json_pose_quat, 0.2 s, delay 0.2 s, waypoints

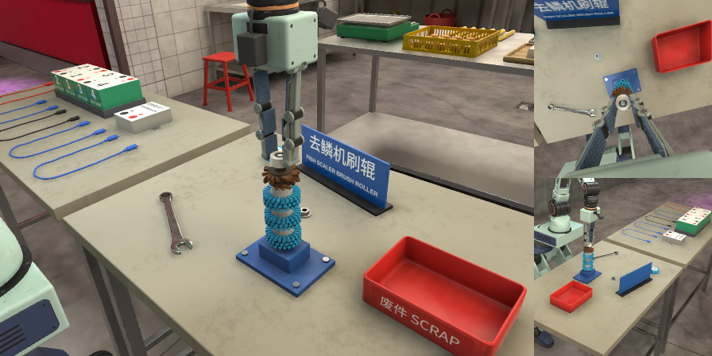R 413 -223 216, 0 -1 -100, 0 -100 1, 29. Base. Camera 27 -593 468, 60 63 -49, 70 -72 -6
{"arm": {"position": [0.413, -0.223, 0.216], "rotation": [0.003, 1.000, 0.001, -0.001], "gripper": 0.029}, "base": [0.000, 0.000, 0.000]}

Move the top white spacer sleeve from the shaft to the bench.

{"arm": {"position": [0.428, -0.195, 0.256], "rotation": [-0.001, 1.000, -0.003, -0.001], "gripper": 0.018}, "base": [0.000, 0.000, 0.001]}
